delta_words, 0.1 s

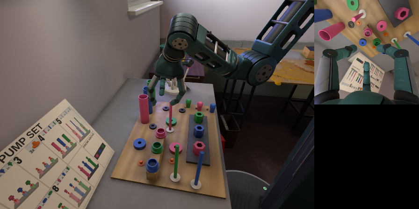R 14 314 500, -17 99 -1, 9 0 -100, 56, tips 0 -36 152, 32 18 152, -31 18 152. Base. Camera 549, -1 56 83, 100 2 0

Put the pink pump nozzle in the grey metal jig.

R right 3 up 2 near 2 tipaway 0 open 1t500500500i500500500m500500500 B514500500
